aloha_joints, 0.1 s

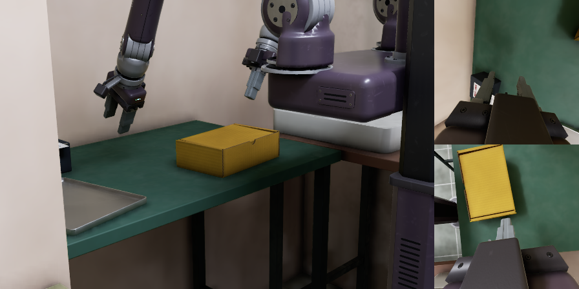R joints 9 33 33 83 44 43 -139, 479 -147 152, 3 47 -88, 100 6 6, 0. L joints 9 44 19 95 -43 -14 -53, 576 230 128, 53 -8 -84, -85 -5 -53, 50. Torso joints 778. Base. Camera -617 1068 443, 69 -68 -26, -71 -71 -1
[0.151, 0.767, 0.337, 1.663, -0.744, -0.240, -0.923, 0.53, 0.155, 0.585, 0.579, 1.440, 0.766, 0.749, -2.429, 0.00, 0.778, 0.000, 0.000, 0.000]

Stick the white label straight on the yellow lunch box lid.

[0.352, 0.845, 0.377, 1.521, -0.792, -0.393, -1.079, 0.53, 0.155, 0.586, 0.578, 1.440, 0.765, 0.750, -2.428, 0.00, 0.778, 0.000, 0.000, 0.000]
